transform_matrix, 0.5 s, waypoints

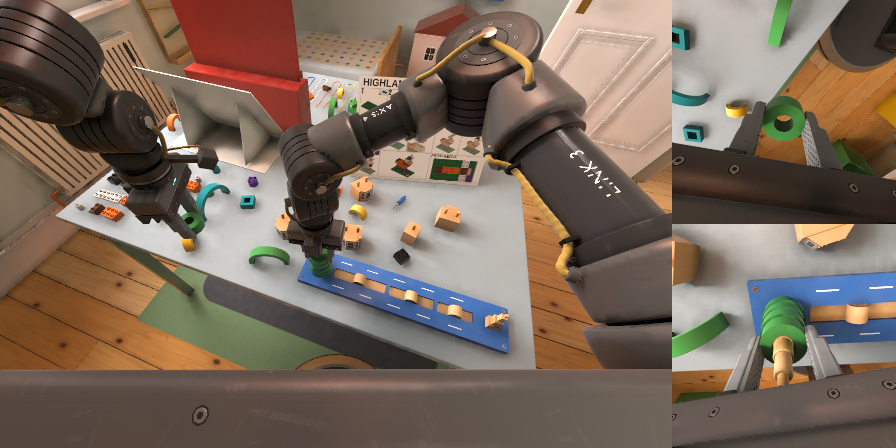R 405 39 93, 0 0 -100, -17 -99 0, 44. L 400 276 232, -1 0 -100, -100 -7 0, 40. Base. Head 0 55. Camera 122 0 622, 57 0 -82, 0 -100 0
right matrix: 0.985 -0.172 0.002 0.405 -0.172 -0.985 0.001 0.039 0.002 -0.001 -1.000 0.093; gripper: 0.044
left matrix: 0.073 -0.997 -0.005 0.400 -0.997 -0.073 0.002 0.276 -0.002 0.005 -1.000 0.232; gripper: 0.040
base: 0.000 0.000 0.000
head: -0.001 0.960

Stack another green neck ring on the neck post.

right matrix: 0.985 -0.173 0.001 0.405 -0.173 -0.985 -0.001 0.039 0.001 0.001 -1.000 0.100; gripper: 0.034
left matrix: 0.073 -0.997 -0.005 0.401 -0.997 -0.073 0.002 0.275 -0.002 0.005 -1.000 0.232; gripper: 0.001
base: 0.000 0.000 -0.001
head: -0.002 0.960
